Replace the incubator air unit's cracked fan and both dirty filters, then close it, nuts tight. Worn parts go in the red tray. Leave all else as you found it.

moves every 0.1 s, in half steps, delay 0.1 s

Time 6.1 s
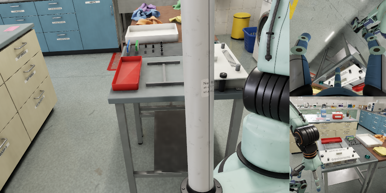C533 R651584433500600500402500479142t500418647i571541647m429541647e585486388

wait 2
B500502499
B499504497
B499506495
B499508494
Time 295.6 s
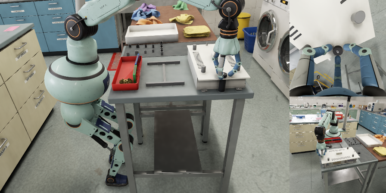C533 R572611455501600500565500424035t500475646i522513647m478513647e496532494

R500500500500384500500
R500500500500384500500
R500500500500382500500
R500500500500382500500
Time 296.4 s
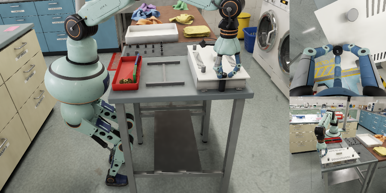C533 R572610455500600500555500584026t500479646i518510647m482510647e496532494

R500500500500484500500t500504501i498498500m505497500
R500500500500546500500t500505500i500499500m505497500
R500502500500594500500t500503498i495497497m504498497
R500502500500616500500t500506496i489495495m508494495
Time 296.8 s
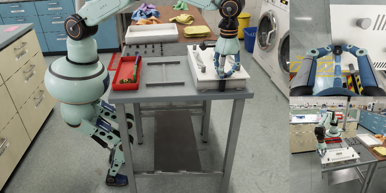C533 R572610455501600500575499566022t500481647i518510647m484510648e496532494

R500502500500616500500t500509495i485493493m512491493
R500500500500616500500t500510495m512491493
R500500500500618500500
R498500499500620500500
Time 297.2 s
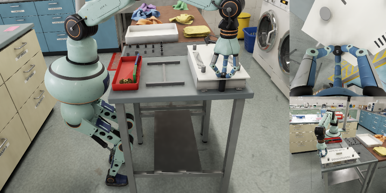C533 R572611455501600500599499483020t500481646i516509647m485509646e496532494

R500500500502616501500t500509496
R500500500502618501500
R500500500500620500500
R500500500499616502500
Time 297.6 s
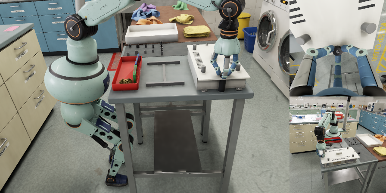C533 R572611455501600501558500418020t500481646i516509647m485509646e496532494

R500500500499616502500
R500500500500618500500
R499500502500616500500
R500500500500620500500
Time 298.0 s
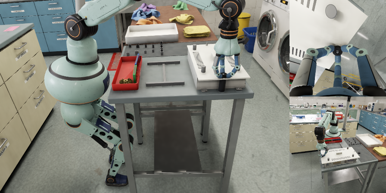C533 R572611455500600501462501408020t500481646i516509647m485509646e496532494

R500500500500616500500m511490494
R500500500500618500500
R502500501499618502500
R502500501499616502500
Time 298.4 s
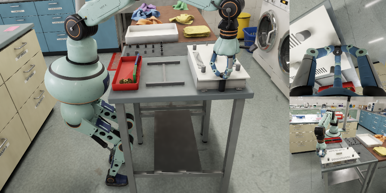C533 R572611455501600501407501462020t500481646i515509646m484509647e496532494

R502500501500606500500
R500500500500570500500
R501500498500526500500i485497493m509487493
hold
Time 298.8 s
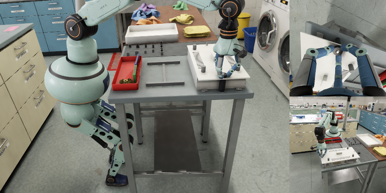C533 R572611455500600501403500523020t500481646i517507647m486511646e496532494

hold
R501500498500498500500t500507497i489497495m506490495
R501500498500496500500t500502499i496499499m502496499
R501500498500496500500t500499500i501500500m499501500
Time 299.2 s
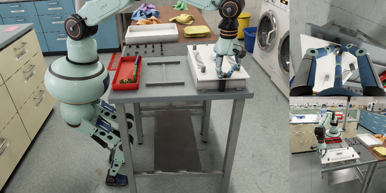C533 R572611455500600501403500523021t500481646i517508646m486511647e496532494

R501500498500488500500t500497500i503501500m497502500
R500500500500448500500t500495500i504502500m496502500
R500500500501406498500t500503499i495499498m503495498
R500500500501386498500t500511496i485494494m513489494
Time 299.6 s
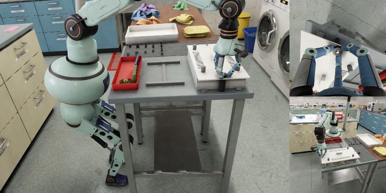C533 R572611455500600501400500495028t500477646i520509647m483513647e496532494

R500500500500392500500t500518493i477489488m522485488
R500500500500432500500t500522489i473484482m528485481
Rt500515493i482486488m523492487
Rt500516492i482482487m527494485
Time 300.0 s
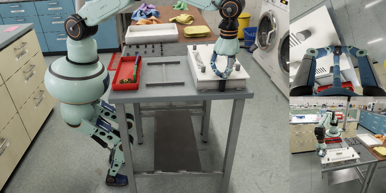C533 R572611455500600501422501437019t500482646i513511645m482505646e496532494

R500500500500506500500t500518490i480480484m530493482
R500500500500534500500t500521489i478478482m533492480
R500500500500564500500m533492480
R500500500500576500500i476479481m532491480
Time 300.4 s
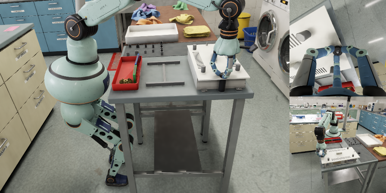C533 R572611455500600501412501453019t500482646i515509646m485507646e496532494

R501500498500580500500i474482481m529489481
R501500496499580502500i471485480m525487482
R502500494499576502500i469488480m522484483
R499498496500546500500i468490481m521481483
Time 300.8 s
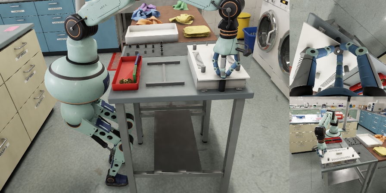C533 R572611455500600501401500510019t500483645i519502645m491514645e496532494

R499498497498518499500t500519489i468493481m520478483
Ri467495482m519477483
R499498497500500500500i467496482m518476483
Ri467497482m518475483
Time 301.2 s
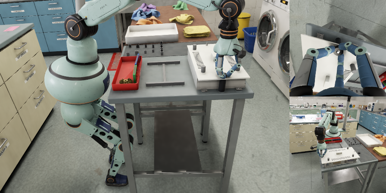C533 R572611455501600500403501524019t500484645i519500645m492515645e496532494

Ri466498481m517474482
Rt500512494i479495489m514486490
Rt500502499i496499499m502497499
R499496497t500498500i502501500m499501500
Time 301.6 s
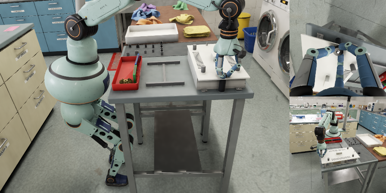C533 R572611455501600500403501524019t500483645i519501645m492516645e496532494

Rt500497500i503502500m497502500
Rt500494500i505505500m493502500
Rt500493500i504508501m491501500
Rt500495501i502509501m490497501
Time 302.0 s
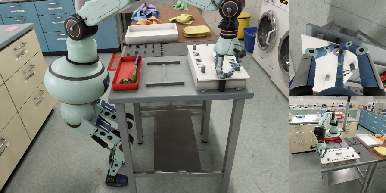C533 R572610455501600500403501524029t500478646i522504645m487518645e496532494

Ri500507501m493496501
hold
Ri499502500
Rm499499500
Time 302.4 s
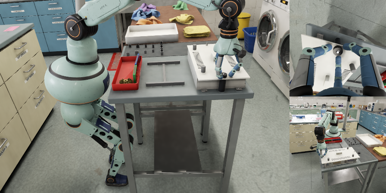C533 R572611455501600500403501524035t500474647i522512646m478513646e496532494

hold
Ri500501500
R499496502
R499484502
R499470502
R499456504500498500500
